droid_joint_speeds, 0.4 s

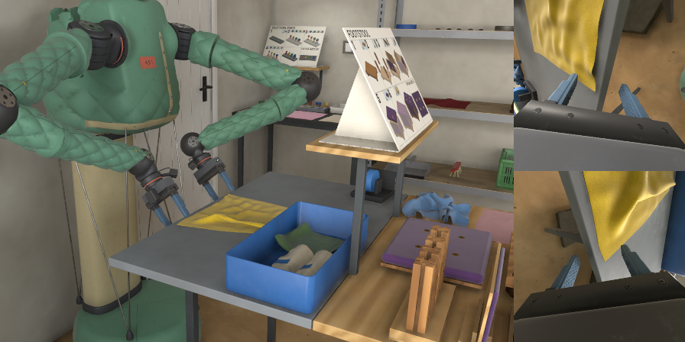R joints 65 68 -124 141 -7 -72 15, 445 -289 809, 64 0 -77, 77 -1 64, 76. L joints 76 17 -130 133 -164 96 38, 442 -11 808, 64 -3 -77, -76 7 -64, 76. Torso joints 762. Base. Camera 1311 -1423 1385, -44 85 -28, 88 47 2

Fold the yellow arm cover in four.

[-0.09, -0.03, -0.01, -0.03, -0.29, -0.08, 0.11, 0.31, 0.12, -0.23, -0.22, -0.05, -0.01, 0.14, 0.43, 0.31, 0.002, 0.000, 0.000, 0.000]
